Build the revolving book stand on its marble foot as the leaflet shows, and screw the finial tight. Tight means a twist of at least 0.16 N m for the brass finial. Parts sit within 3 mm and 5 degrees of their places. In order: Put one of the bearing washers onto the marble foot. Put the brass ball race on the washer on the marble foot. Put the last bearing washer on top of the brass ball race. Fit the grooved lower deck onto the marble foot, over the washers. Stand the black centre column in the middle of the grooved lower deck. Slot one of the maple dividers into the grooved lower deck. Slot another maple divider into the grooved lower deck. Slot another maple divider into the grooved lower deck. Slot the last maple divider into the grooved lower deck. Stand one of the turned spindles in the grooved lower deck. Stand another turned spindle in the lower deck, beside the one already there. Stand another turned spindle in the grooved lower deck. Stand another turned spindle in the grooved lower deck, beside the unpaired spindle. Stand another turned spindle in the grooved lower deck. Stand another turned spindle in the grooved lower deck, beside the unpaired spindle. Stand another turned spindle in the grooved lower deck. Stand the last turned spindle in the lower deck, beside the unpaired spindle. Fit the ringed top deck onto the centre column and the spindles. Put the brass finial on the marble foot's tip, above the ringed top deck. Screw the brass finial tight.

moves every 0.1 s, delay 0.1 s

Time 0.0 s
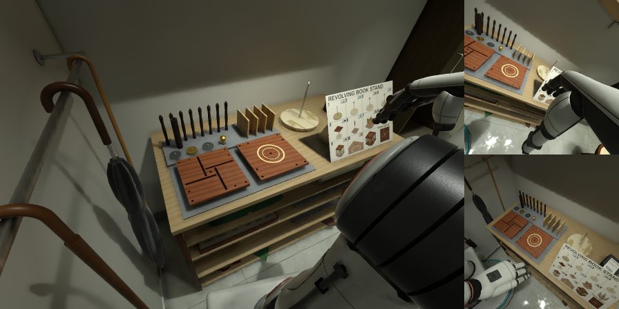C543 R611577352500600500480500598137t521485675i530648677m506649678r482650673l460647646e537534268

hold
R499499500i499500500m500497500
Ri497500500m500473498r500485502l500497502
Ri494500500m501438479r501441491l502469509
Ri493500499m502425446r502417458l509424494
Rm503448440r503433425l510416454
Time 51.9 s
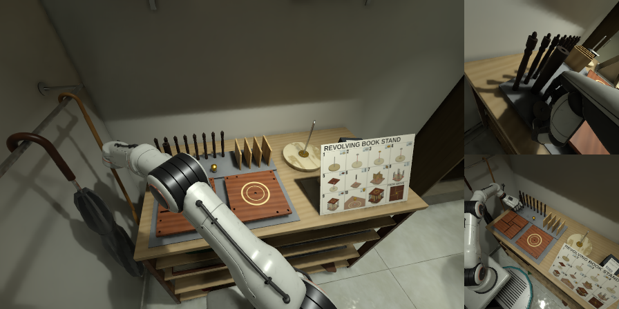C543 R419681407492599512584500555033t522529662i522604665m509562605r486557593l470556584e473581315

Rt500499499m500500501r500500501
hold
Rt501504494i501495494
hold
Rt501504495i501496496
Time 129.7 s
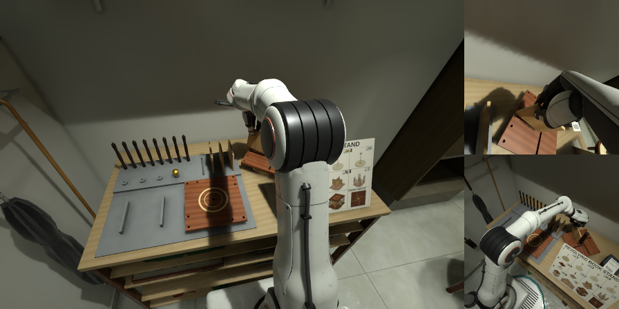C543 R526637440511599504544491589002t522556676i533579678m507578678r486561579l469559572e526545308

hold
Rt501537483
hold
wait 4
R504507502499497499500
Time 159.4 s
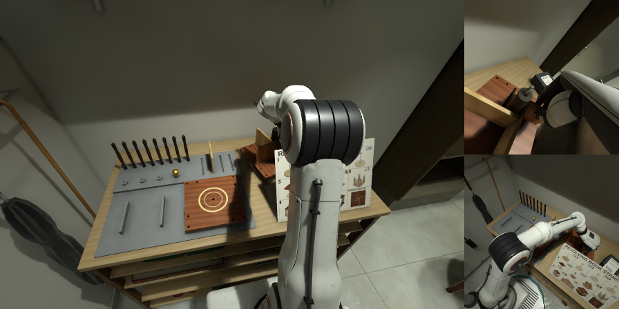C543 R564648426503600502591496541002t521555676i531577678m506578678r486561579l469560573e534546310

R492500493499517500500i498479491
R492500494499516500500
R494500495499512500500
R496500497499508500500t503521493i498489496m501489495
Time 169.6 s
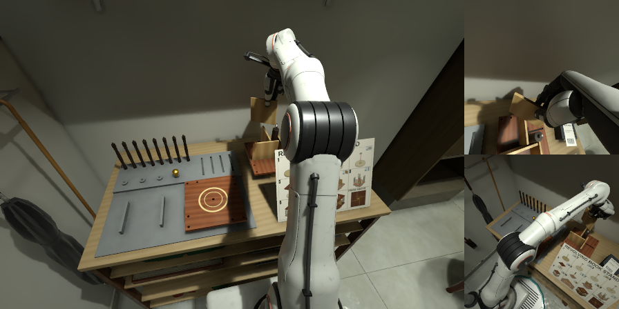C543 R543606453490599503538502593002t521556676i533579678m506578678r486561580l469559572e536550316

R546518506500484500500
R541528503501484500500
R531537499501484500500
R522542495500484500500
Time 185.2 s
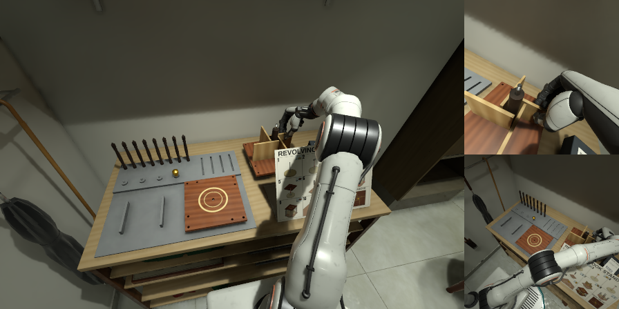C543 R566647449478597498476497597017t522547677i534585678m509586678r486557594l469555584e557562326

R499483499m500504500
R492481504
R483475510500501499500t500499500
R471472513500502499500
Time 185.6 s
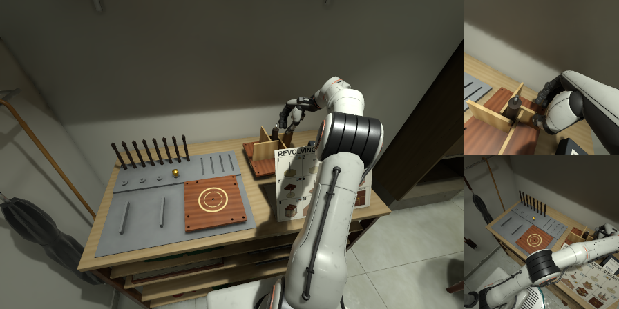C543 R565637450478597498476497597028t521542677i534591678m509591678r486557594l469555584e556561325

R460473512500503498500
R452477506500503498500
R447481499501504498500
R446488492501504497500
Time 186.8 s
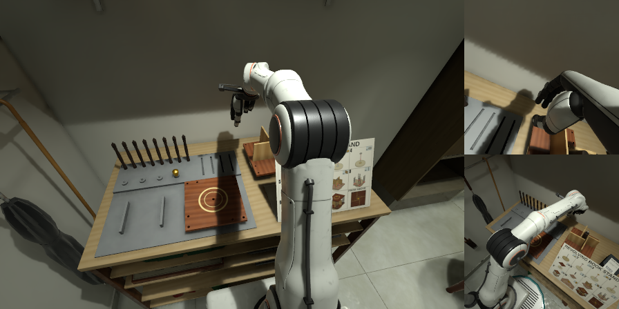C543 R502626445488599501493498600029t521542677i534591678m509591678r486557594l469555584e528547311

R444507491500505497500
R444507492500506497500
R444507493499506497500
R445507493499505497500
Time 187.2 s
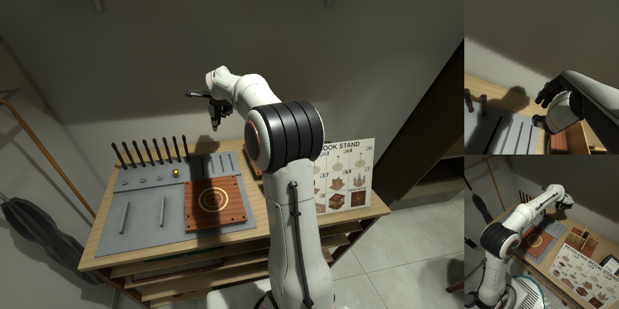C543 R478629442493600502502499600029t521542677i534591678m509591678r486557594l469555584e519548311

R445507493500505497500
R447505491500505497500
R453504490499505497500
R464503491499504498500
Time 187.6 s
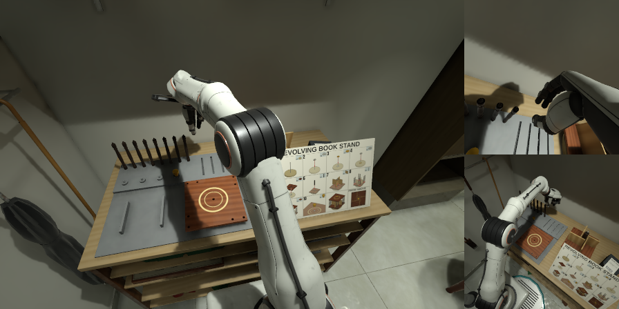C543 R454632438498600501510499599029t521542677i534591678m509591678r486557594l469555584e507554315

R477502493500502499500
R489499496
hold
hold
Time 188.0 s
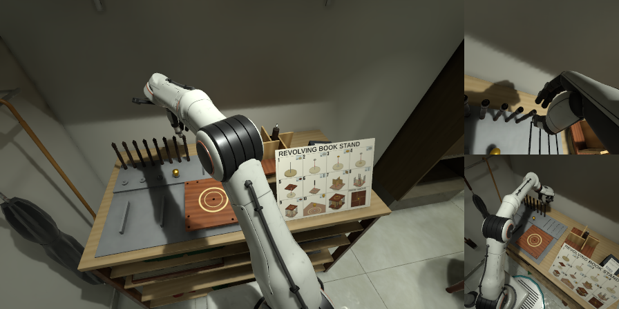C543 R442633436501600500515500599029t521542677i534591678m509591678r486557594l469555584e500559316

hold
R501499499500500500500
hold
hold
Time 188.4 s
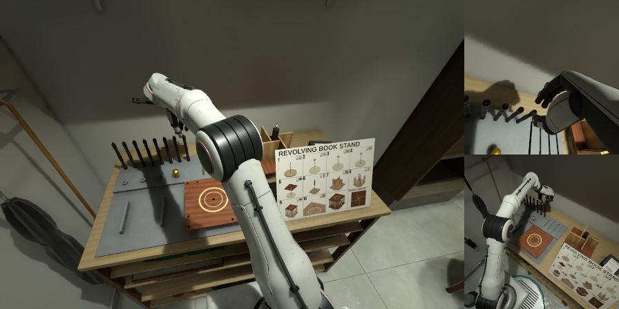C543 R442633436500600500515500599029t521542677i534591678m509591678r486557594l469555584e500559316

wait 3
R502498499
R503498499
R503499500
hold
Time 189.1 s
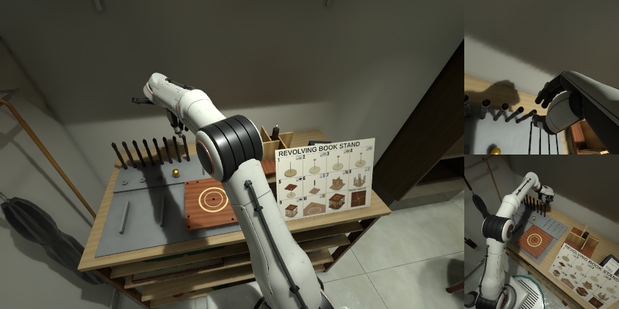C543 R443633436500600500515500599029t521542677i534591678m509591678r486557594l469555584e500558316

R502499499
hold
R501500499
R501508500
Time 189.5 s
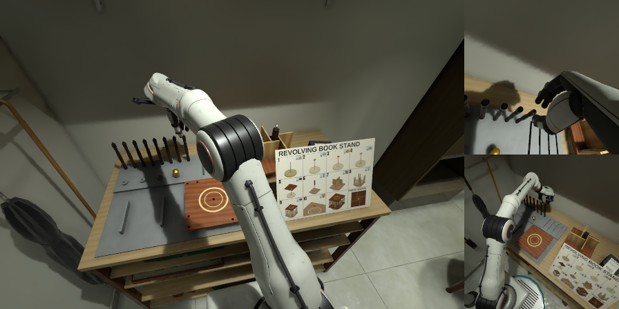C543 R443633436500600500515500599029t521542677i534591678m509591678r486557594l469555584e500558316

R501517500
R502522499
R502523499t500503500i500497500m500497500
R501521499t500505500i500495500m500494500
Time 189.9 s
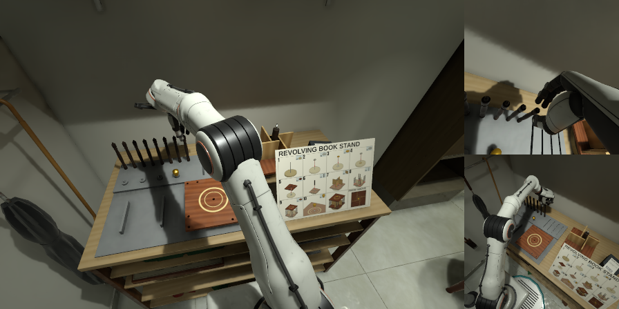C543 R443640436501600500515500599029t521542677i534591678m509591678r486557594l469555584e499559317

R501519499t500505500i500494500
R501511499t500505500i500494500m500494500
Rt500504500i500494500m500494500
Rt500504500i500494500m500494500
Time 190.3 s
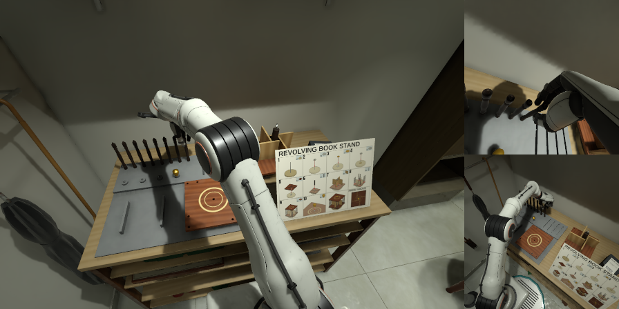C543 R443648436501600500515500599016t522547677i534585678m509585678r486557594l469555584e499561318

Rt500504500i499494500m500494500
Rt500505500i499494500m500494500
Rt500501499i500498499m500498499
Rt500505498i499497498m500499498r500500499
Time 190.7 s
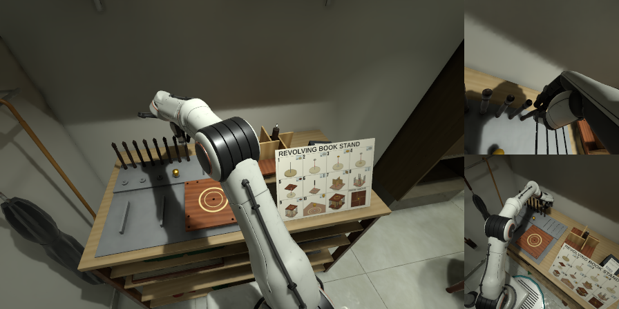C543 R443648436500600500515500599006t522551677i534578679m509577679r486557594l469555584e499561318

Rt501509497i499496498m500498498r500500496l501501497
R501497499t501511497i499495498m500496498l501501496
R501491499r500500496
R501483499r500500496l501501497
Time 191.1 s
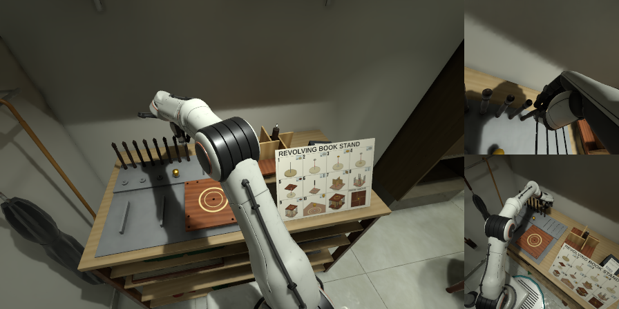C543 R443648436501600500515500599004t522552676i534578678m509577678r486557591l470556581e499561318

R503475500r500500496l501501497
R506472501r500501496l501501497
R517471503r500501496l500501497
R529471506
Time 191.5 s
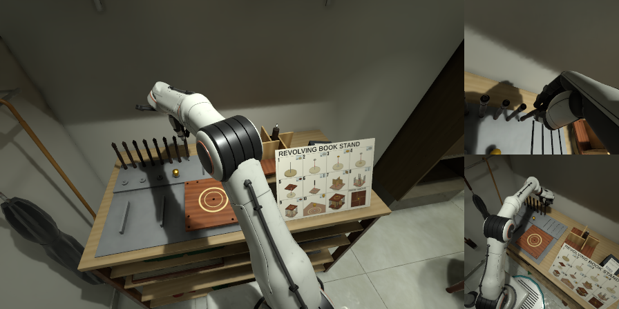C543 R444639436500600501515499599004t522553676i534578678m509577678r486557586l470557578e500559317

R540472509r499501496l500501497
R547475511
R551478511r499501497l500501497
R552479511
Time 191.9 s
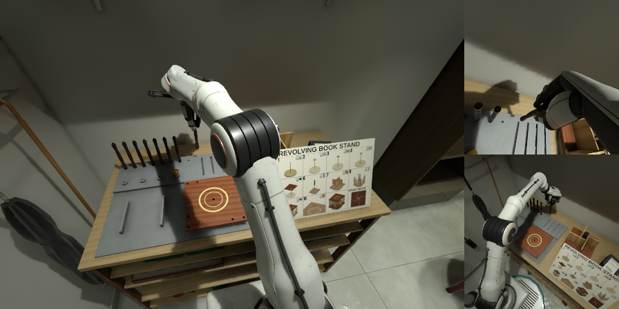C543 R459627440500600500515500599004t522553676i534578678m509577678r486558581l470559574e508554315

R551481512r500502499
R553482512
R553483512
R552482512
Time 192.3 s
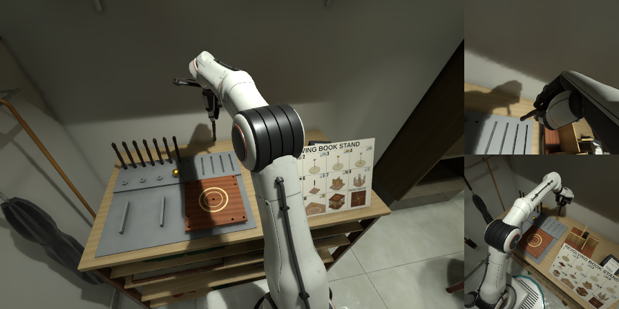C543 R482620446500600500514500599004t522553676i534578678m509577678r486560580l469559572e516551315

R552483513
R552483512
R552484512500501499500
R552484513
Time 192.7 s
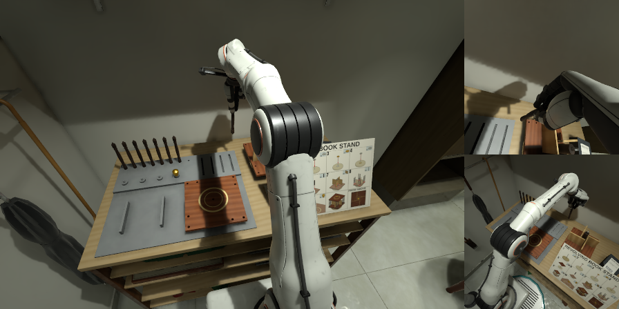C543 R504612451500600500514500599004t522553676i534578678m509577678r486560580l469559572e524551316

R552486513
R552486513
R552489513
R552494514
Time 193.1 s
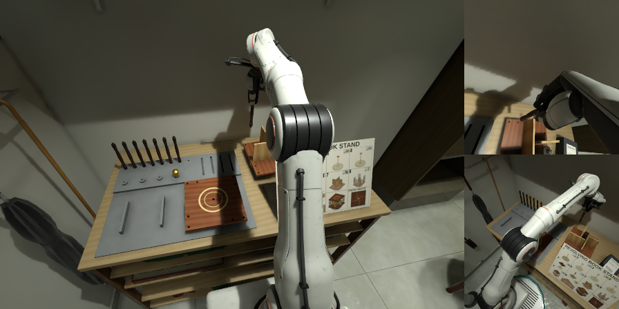C543 R526606458501600500515500599004t522553676i534578678m509577678r486560580l469559572e531554322

R552505514
R550514514
R547524513
R544529511
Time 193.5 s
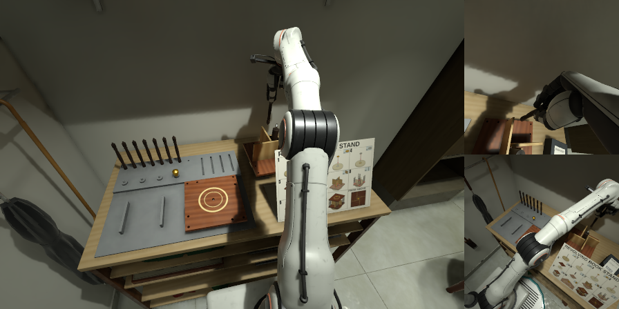C543 R549608464501600500515500599004t522553676i534578678m509577678r486560580l469559572e539562330

R540531510
R535529509
R526523506
R517515503
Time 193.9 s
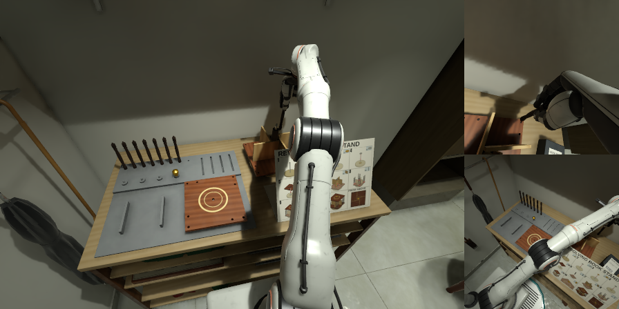C543 R566621469501600499515500599004t522553676i534578678m509577678r486560580l469559572e547570335

R509506501
hold
hold
hold
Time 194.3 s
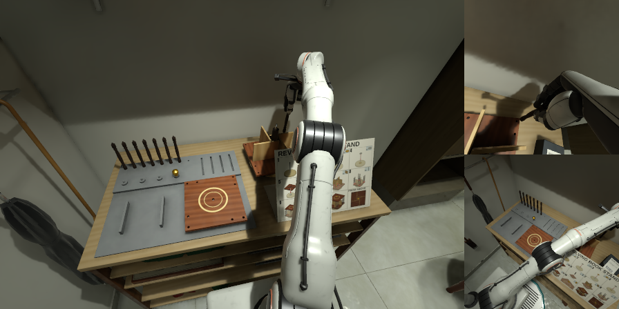C543 R571626471501600500515500599004t522553676i534578678m509577678r486560580l469559572e549573336

hold
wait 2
R499499499
R498499499
hold
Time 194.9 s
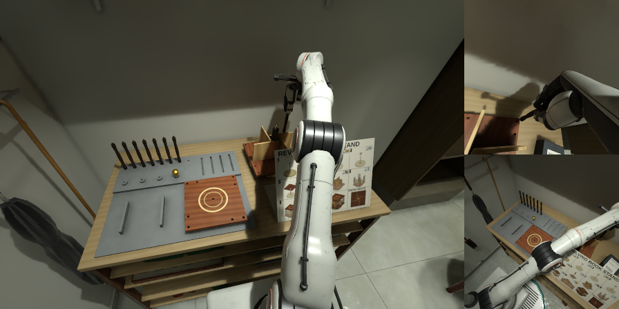C543 R571626471501600500515500599004t522553676i534578678m509577678r486560580l469559572e549572336

R499498498
R499498498500500501500
hold
R500499499
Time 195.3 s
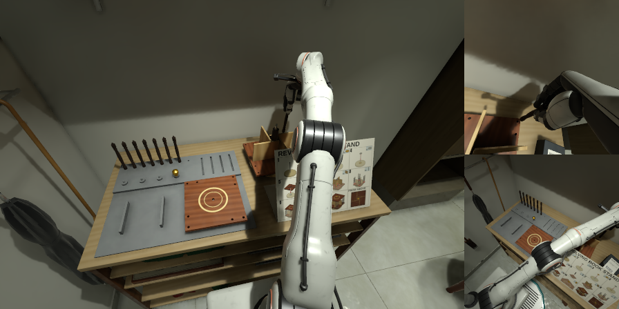C543 R571626471500600500515500599004t522553676i534578678m509577678r486560580l469559572e549572336

hold
hold
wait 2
R500505499
R501510499
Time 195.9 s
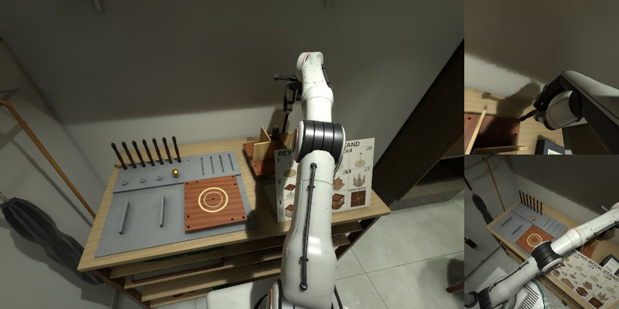C543 R571626471500600500515500599004t522553676i534578678m509577678r486560580l469559572e549572336

R501512499
R501510499
R500505499
hold
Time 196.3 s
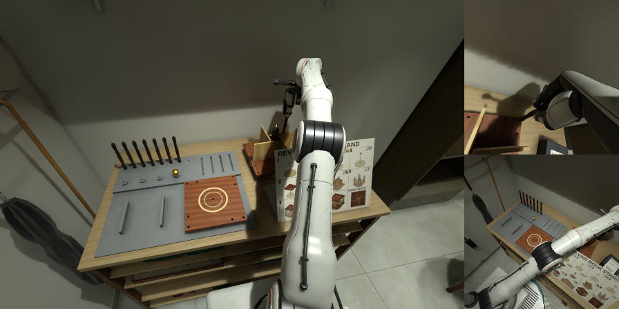C543 R571631471500600500515500599004t522553676i534578678m509577678r486560580l469559572e549572336

hold
hold
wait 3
R499505498
R499511498
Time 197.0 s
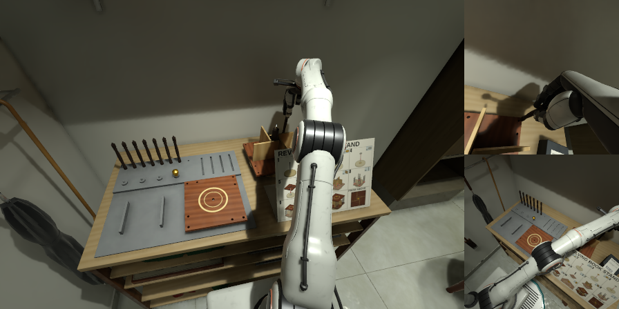C543 R571631471500600500515500599004t522553676i534578678m509577678r486560580l469559572e549572336

R499511498
R499507499
R500505499
R500506498
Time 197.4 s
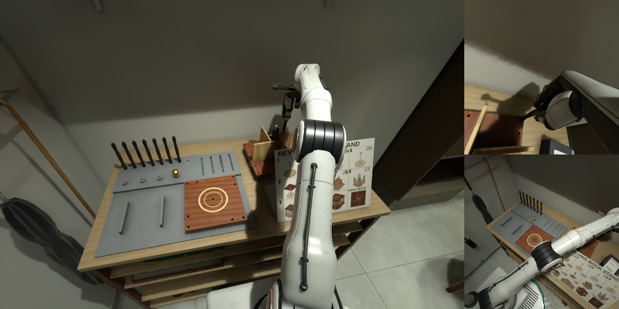C543 R571636471500600500515500599004t522553676i534578678m509577678r486560580l469559572e549572336

R500505497
R499503497
R499501498
hold
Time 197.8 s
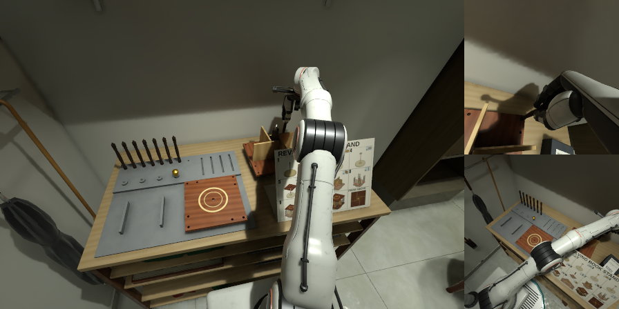C543 R571638470500600500515500599004t522553676i534577678m509577678r486560580l469559572e549571335

R500499499
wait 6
Rt501504499i499498500m500498499
Rt500499500i500499500m500499500
Ri500501500m500501500
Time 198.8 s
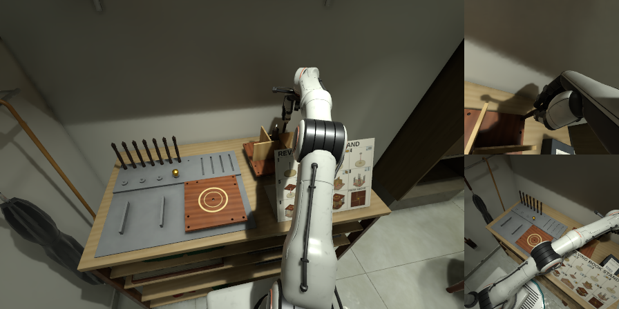C543 R571639470500600500515500599004t522553676i534578678m509578678r486560580l469559572e549571335

Rt500499500i500502500m500502500
Rt500498500i500503500m500503500
Rt500497500i500503500m500503500
Rt500494500i500507500m500508500r500499502l501498504
